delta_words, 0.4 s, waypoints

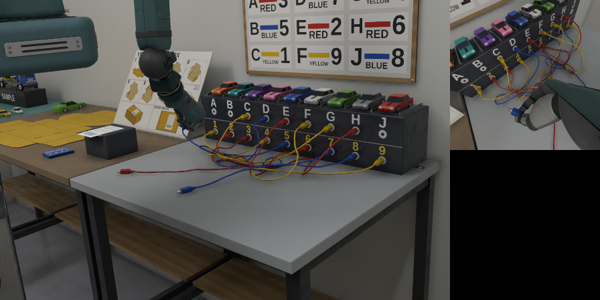R -128 300 1279, -30 65 70, 84 53 -12, 0, tips 16 38 124, 17 56 125, 6 45 63. Base. Camera 407, -2 28 96, 100 7 0

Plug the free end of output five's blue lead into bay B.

R right 32 up 6 away 45 tipnear 9 cw 16 tipleft 14t504525489i504476489m500500501 B500500500
